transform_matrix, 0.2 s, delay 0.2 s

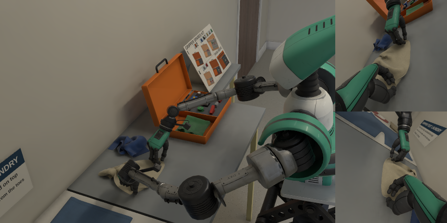R 599 -22 813, 0 2 -100, 34 94 2, 8, tips 16 39 121, 23 62 124, 6 62 123, -10 40 59, -21 40 53. L 611 185 813, 1 -3 -100, -60 80 -3, 7, tips 16 -39 121, 23 -60 123, 6 -62 123, -10 -40 59, -21 -40 53. Base. Camera -39 1122 1838, 39 -76 -51, -90 -42 -6
right matrix: -0.940 0.340 0.001 0.599 0.340 0.940 0.019 -0.022 0.006 0.018 -1.000 0.813; gripper: 0.008; thumb: 0.016 0.039 0.121; index: 0.023 0.062 0.124; middle: 0.006 0.062 0.123; ring: -0.010 0.040 0.059; little: -0.021 0.040 0.053
left matrix: -0.797 -0.604 0.011 0.611 -0.604 0.797 -0.026 0.185 0.007 -0.028 -1.000 0.813; gripper: 0.007; thumb: 0.016 -0.039 0.121; index: 0.023 -0.060 0.123; middle: 0.006 -0.062 0.123; ring: -0.010 -0.040 0.059; little: -0.021 -0.040 0.053
base: 0.000 0.000 0.000

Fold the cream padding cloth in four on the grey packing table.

right matrix: -0.940 0.340 -0.001 0.601 0.340 0.940 0.015 -0.018 0.006 0.014 -1.000 0.811; gripper: 0.002; thumb: 0.016 0.043 0.120; index: 0.023 0.058 0.123; middle: 0.006 0.059 0.123; ring: -0.010 0.041 0.057; little: -0.021 0.041 0.051
left matrix: -0.798 -0.603 0.009 0.614 -0.603 0.797 -0.024 0.182 0.007 -0.024 -1.000 0.810; gripper: 0.000; thumb: 0.016 -0.043 0.121; index: 0.023 -0.057 0.123; middle: 0.006 -0.058 0.123; ring: -0.010 -0.041 0.057; little: -0.021 -0.041 0.052
